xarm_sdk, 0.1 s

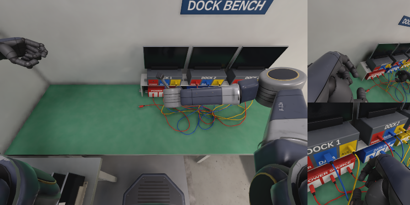R 542 -86 954, 35 30 -89, 61 -79 -3, 7, tips 18 31 106, 18 63 108, 7 43 74, -9 40 66, -22 39 59. L 479 386 1226, -16 -82 -56, -98 19 1, 12, tips 18 -28 107, 17 -66 108, 6 -43 74, -10 -40 66, -21 -39 59. Base. Head 0 54. Camera 107 2 1494, 59 0 -81, 0 -100 0
right.set_servo_cartesian([542.2, -85.5, 953.6, -178.2, -27.5, 36.9])
right.set_gripper_position(61)
right.move_thumb(17.9, 31.2, 106.2)
right.move_index(18.0, 62.9, 107.6)
right.move_middle(6.6, 43.2, 73.8)
right.move_ring(-9.5, 39.8, 66.1)
right.move_little(-21.7, 39.1, 59.1)
left.set_servo_cartesian([479.2, 386.4, 1226.5, 179.5, -56.2, -100.4])
left.set_gripper_position(104)
left.move_thumb(17.7, -27.9, 106.8)
left.move_index(17.4, -65.8, 107.8)
left.move_middle(6.3, -43.5, 74.0)
left.move_ring(-10.2, -39.7, 65.8)
left.move_little(-21.5, -39.1, 59.4)
base.move(0.0, 0.0, 0.0)
head.move(0.1, 54.0)

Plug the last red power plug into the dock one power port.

right.set_servo_cartesian([542.6, -66.7, 944.0, -178.6, -27.8, 46.6])
right.set_gripper_position(60)
right.move_thumb(17.9, 30.9, 106.2)
right.move_index(18.3, 63.2, 107.1)
right.move_middle(6.6, 43.2, 73.4)
right.move_ring(-9.5, 39.9, 65.8)
right.move_little(-21.6, 39.1, 59.2)
left.set_servo_cartesian([478.9, 386.0, 1226.7, 179.5, -56.1, -100.4])
left.move_thumb(17.7, -28.0, 107.3)
left.move_index(17.9, -66.1, 107.8)
left.move_middle(6.3, -43.6, 74.3)
left.move_ring(-10.4, -39.8, 66.0)
left.move_little(-21.0, -39.6, 58.5)
base.move(0.1, 0.0, 0.0)
head.move(-0.1, 53.8)
